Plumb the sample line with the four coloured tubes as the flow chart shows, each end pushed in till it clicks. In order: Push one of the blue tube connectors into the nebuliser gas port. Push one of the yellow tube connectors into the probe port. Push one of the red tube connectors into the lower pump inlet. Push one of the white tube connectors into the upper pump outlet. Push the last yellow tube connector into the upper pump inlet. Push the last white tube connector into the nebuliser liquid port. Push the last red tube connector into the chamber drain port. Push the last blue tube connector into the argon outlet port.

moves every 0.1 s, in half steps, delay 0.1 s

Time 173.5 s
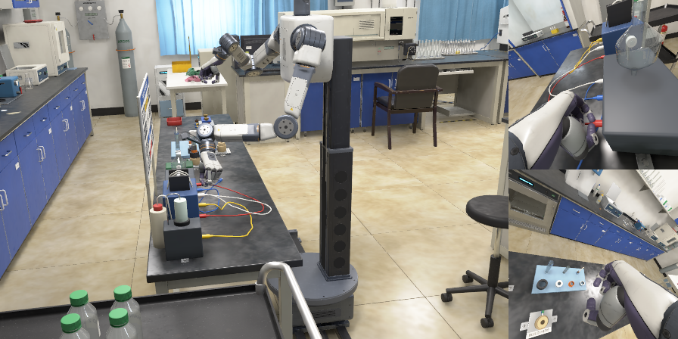C519 R444598871500600500409500542012t517528607i518566608m506544574r490540566l479539560e495585930 L444671714471594481447501585000t513461606i519447607m507455563r490458556l478458551e527622742

L489498498500524503500
L498500501501530502500
L505500504500526500500
L505502504500516500500
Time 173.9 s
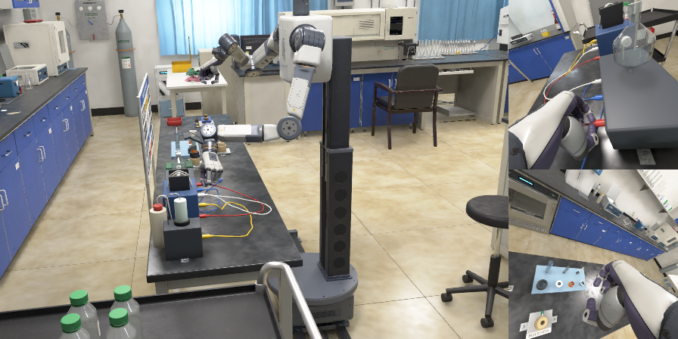C519 R443598871500600500409500542012t517528607i518566608m506544574r490540566l479539560e495585930 L445671714468593485457500590000t514461606i519447607m507455563r490458556l478458551e532623739

L505500504
hold
hold
hold
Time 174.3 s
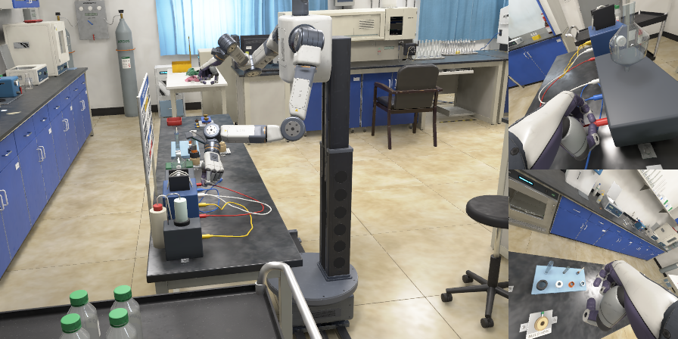C519 R443598871500600500409500542012t517528607i518566608m506544574r490540566l479539560e495585930 L445671714467593487463500593000t515462607i519448607m507455563r490458556l478458551e534623738

L501500502
hold
hold
hold
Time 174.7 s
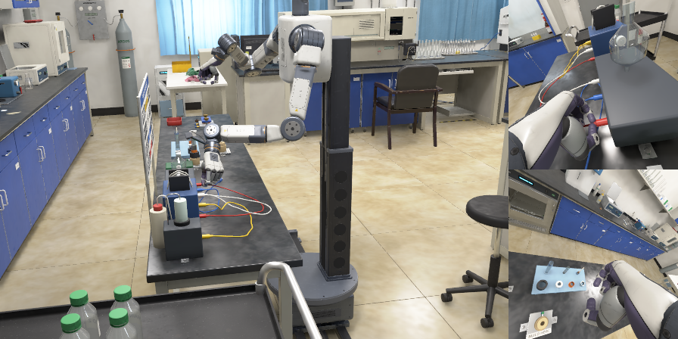C519 R443598871500600500409500542012t517528607i518566608m506544574r490540566l479539560e495585930 L445672714467594487463500593000t515462607i519448607m507455563r490458556l478458551e534623738

L500500500
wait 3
Lr500499500
L502500503t504490494i502508494m500501503r500500502l501501502
Lt503501499i500495499m500502507r500501503l501501503
L504500505t502509501i498487500m500501506r500501506l501502507
Lt502511502i498486501m500500504r500501505l500501504
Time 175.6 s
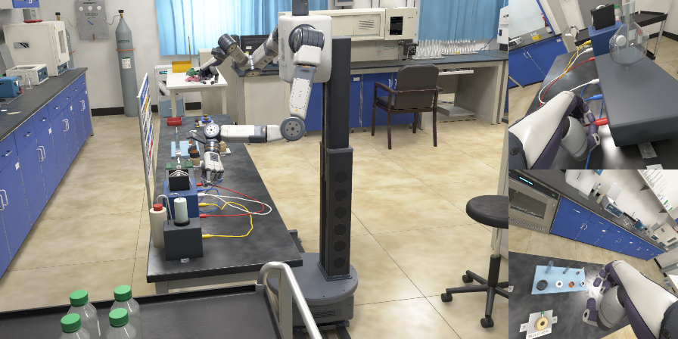C519 R443598871500600500409500542012t517528607i518566608m506544574r490540566l479539560e495585930 L445672714467594487463500593000t517463606i519445606m507457568r490459558l478459553e534623738

Lt501510502m500500502
Lt500503499i499497500m500500505r500500502l500500502
Lr500500502
Li500501500r500500502
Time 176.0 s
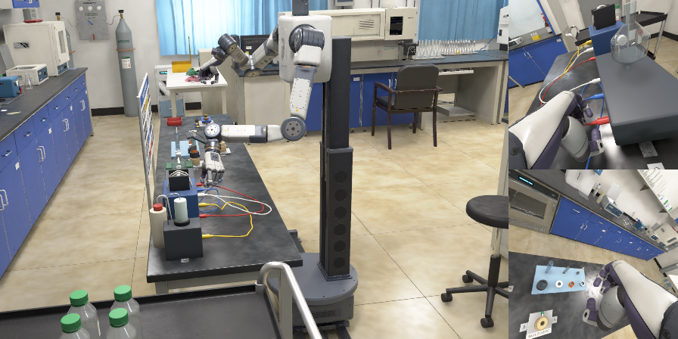C519 R443598871500600500409500542012t517528607i518566608m506544574r490540566l479539560e495585930 L445672715467593487463500593013t518473607i517433608m507457573r490459563l478460558e535623738

Lr500500502l501500501
hold
Lr500501501
L503496500l500501501
L514484502
L528472504500502500500
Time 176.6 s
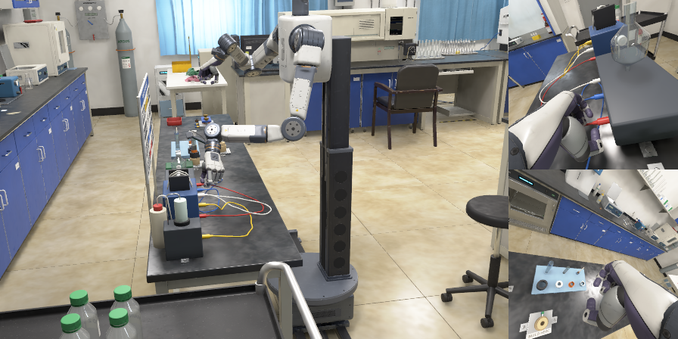C519 R443598871500600500409500542012t517528607i518566608m506544574r490540566l479539560e495585930 L446671715467593487463500593012t517472606i517434608m507457574r490460566l479461559e535623738

L538460511500510500500
L540458517500520500500
L532464523500540500500
L523474528500556500500e567488445
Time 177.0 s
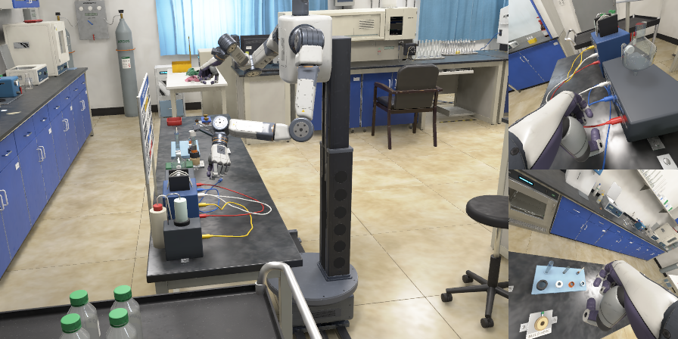C519 R443598871500600500409500542012t517528607i518566608m506544574r490540566l479539560e495585930 L453663718465593491475500597012t517472606i517434608m507457574r490460566l478461560e545624734

L513482530500566500500e564480435
L508486534500568500500e554474432
L503490538500568500500e547470435
L501494539500566500500e537468435
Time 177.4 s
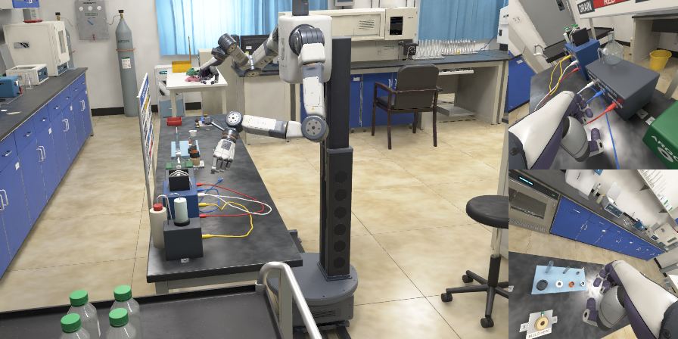C519 R443598871500600500409500542012t517528607i518566608m506544574r490540566l479539560e495585930 L455660724465593504513501599012t517472606i517434608m507457574r490460566l478461560e554621725

L497498540502566499500e527464435
L496502538502566499500e518460434
L495506536503568500500
L497510537501568502500
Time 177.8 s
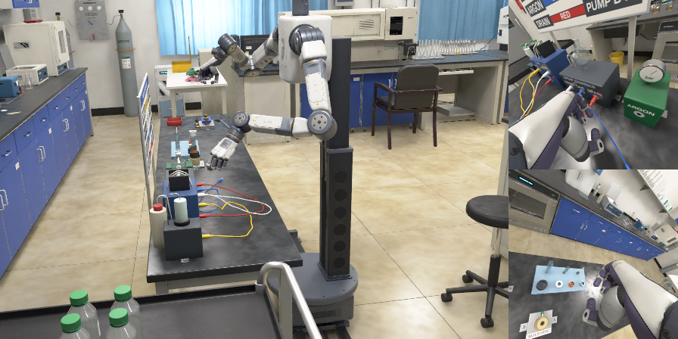C519 R443598871500600500409500542012t517528607i518566608m506544574r490540566l479539560e495585930 L455660733472594520559500581012t517472606i517434608m507457574r490460566l478461560e560612710

L496516535501568502500
L495522534500568500500
L494528529500568500500
L493532525500566500500
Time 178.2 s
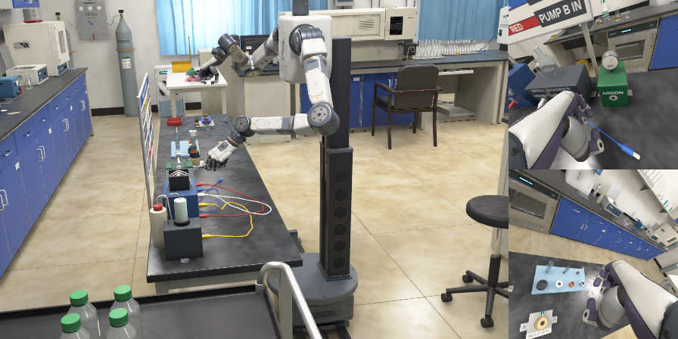C519 R443598871500600500409500542012t517528607i518566608m506544574r490540566l479539560e495585930 L455664739481594530585500553012t517472606i517434608m507457574r490460566l478461560e559606702

L494534522502568499500
L493534520502564499500e434446452
L494534519501556502500e433454463
L495532516501544502500
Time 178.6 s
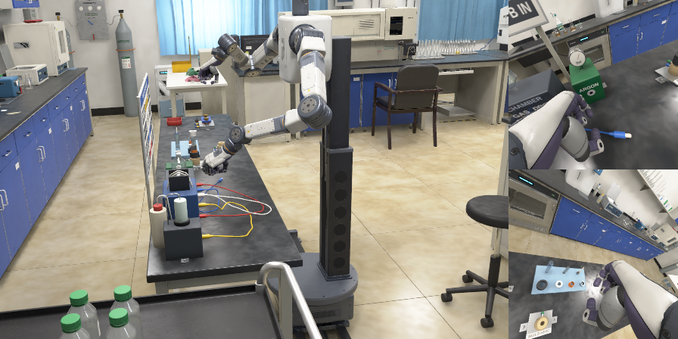C519 R443598871500600500409500542012t517528607i518566608m506544574r490540566l479539560e495585930 L454671744497594535600500509012t517472606i517434608m507457574r490460566l478461560e547595691

L497524510
L498514504500510500500
hold
L500502500
